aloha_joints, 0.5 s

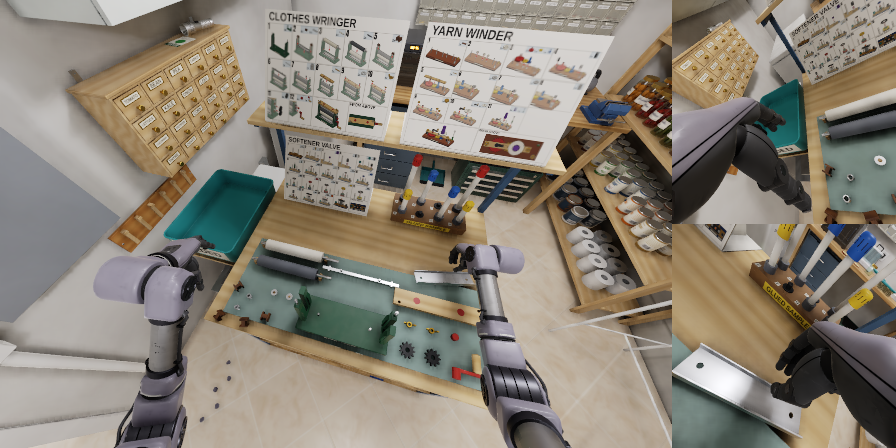R joints 26 21 67 24 -66 -5, 585 -441 82, -14 6 -99, 99 -4 -14, 18, tips 15 30 124, 22 63 125, 5 64 125, -11 40 66, -27 38 59. L joints 13 21 126 13 -99 17, 487 357 291, 4 3 -100, -99 -14 -4, 96, tips 15 12 123, 26 -105 124, 5 -106 125, -16 -106 122, -40 -102 103. Torso joints 649. Base. Head 0 55. Camera 232 0 852, 57 0 -82, 0 -100 0
[0.225, 0.372, 2.203, 0.231, -1.733, 0.295, 1.00, 0.015, 0.012, 0.123, 0.026, -0.105, 0.124, 0.005, -0.106, 0.125, -0.016, -0.106, 0.122, -0.040, -0.102, 0.103, 0.460, 0.369, 1.170, 0.426, -1.155, -0.095, 0.19, 0.015, 0.030, 0.124, 0.022, 0.063, 0.125, 0.005, 0.064, 0.125, -0.011, 0.040, 0.066, -0.027, 0.038, 0.059, 0.649, 0.000, 0.000, 0.000, 0.002, 0.961]

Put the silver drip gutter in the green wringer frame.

[0.225, 0.372, 2.203, 0.231, -1.733, 0.295, 1.00, 0.015, 0.012, 0.123, 0.026, -0.105, 0.124, 0.005, -0.106, 0.125, -0.016, -0.106, 0.122, -0.040, -0.102, 0.103, 0.506, 0.304, 0.995, 0.390, -1.056, -0.163, 0.21, 0.015, 0.028, 0.125, 0.022, 0.064, 0.126, 0.005, 0.064, 0.125, -0.011, 0.040, 0.066, -0.027, 0.038, 0.059, 0.649, 0.000, 0.000, 0.000, 0.002, 0.961]
